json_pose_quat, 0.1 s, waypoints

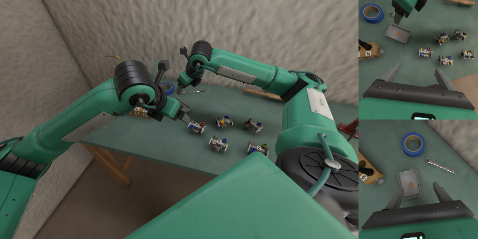R 594 -353 131, 45 -4 -89, 18 -98 13, 80. L 418 -193 178, 20 -52 -83, -91 -42 5, 94. Camera 124 -43 502, 59 -34 -73, -50 -86 0
{"right": {"position": [0.594, -0.353, 0.131], "rotation": [0.043, 0.967, 0.101, 0.229], "gripper": 0.080}, "left": {"position": [0.418, -0.193, 0.178], "rotation": [0.174, 0.810, -0.509, 0.232], "gripper": 0.094}}

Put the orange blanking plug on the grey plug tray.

{"right": {"position": [0.595, -0.376, 0.152], "rotation": [0.043, 0.966, 0.100, 0.234]}, "left": {"position": [0.418, -0.192, 0.178]}}
